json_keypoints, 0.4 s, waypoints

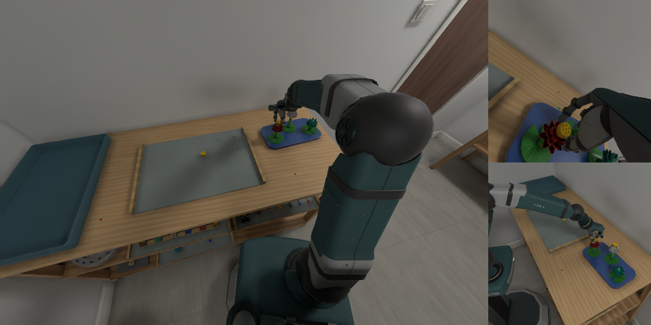R 640 81 126, 0 0 -100, 99 11 0, 7, tips 0 31 125, 30 62 125, 6 45 70. Camera 14 181 615, 60 6 -80, 10 -99 0
{"arm": {"points": [640.5, 80.9, 246.2, 626.8, 79.5, 126.3, 653.5, 82.4, 126.2], "thumb": [0.2, 31.4, 124.7], "index": [29.7, 61.6, 124.9], "middle": [6.5, 44.9, 69.6]}}

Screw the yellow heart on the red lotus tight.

{"arm": {"points": [640.6, 80.4, 246.3, 630.3, 79.6, 126.3, 650.2, 81.9, 126.2], "thumb": [14.0, 43.9, 123.8], "index": [23.2, 47.6, 120.9], "middle": [6.5, 44.8, 68.8]}}
